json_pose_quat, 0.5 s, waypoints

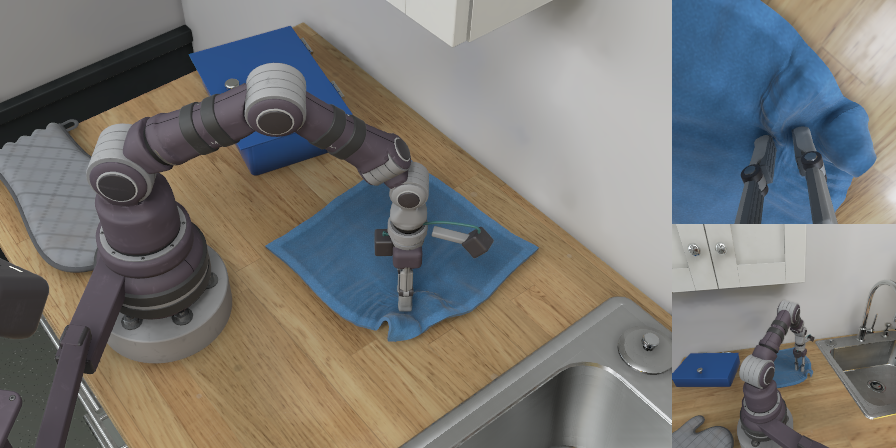R 299 52 20, 0 0 -100, 15 -99 0, 15. Camera 352 -636 902, -13 66 -74, 99 16 -3
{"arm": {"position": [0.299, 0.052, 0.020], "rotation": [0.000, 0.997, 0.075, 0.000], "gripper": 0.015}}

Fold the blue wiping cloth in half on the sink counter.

{"arm": {"position": [0.298, 0.057, 0.018], "gripper": 0.006}}
